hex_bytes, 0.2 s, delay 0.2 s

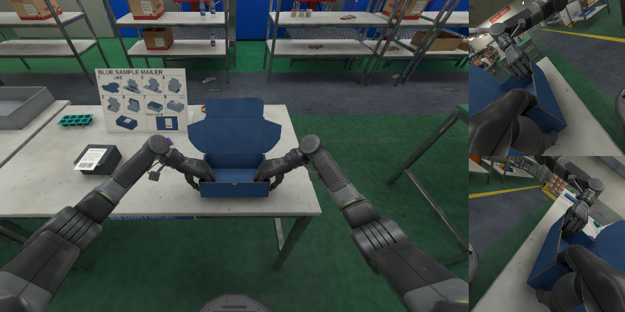R 115 605 410, -17 98 -10, -99 -17 0, 16, tips 15 30 124, 20 61 125, 4 61 124, -13 61 121, -29 63 109. L -115 605 410, 17 98 -10, -99 17 0, 15, tips 16 -32 124, 21 -62 124, 3 -62 124, -12 -62 121, -28 -65 109. Base. Head 0 46. Camera 1446, 0 73 69, 100 0 0

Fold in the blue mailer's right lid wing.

80985569188C778811B2680080080080381D8018008167FD8008137F68098128007FB7B869077578180DB2A8008008008007E47FD8007D78098007E48007FF7E5800800800800800800
